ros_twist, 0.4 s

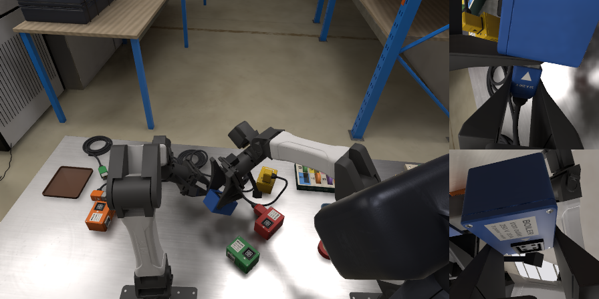R 292 163 125, -57 75 -33, -82 -54 17, 55. L 358 178 84, 22 -76 -61, -46 48 -75, 26. Camera -239 135 817, 73 1 -68, 2 -100 2

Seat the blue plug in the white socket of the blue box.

right_twist: {linear: {x: 0.000, y: 0.000, z: 0.000}, angular: {x: 0.00, y: 0.00, z: 0.00}}
right_gripper: {position: 0.045}
left_twist: {linear: {x: -0.009, y: -0.007, z: 0.002}, angular: {x: -0.01, y: 0.01, z: -0.04}}
left_gripper: {position: 0.016}
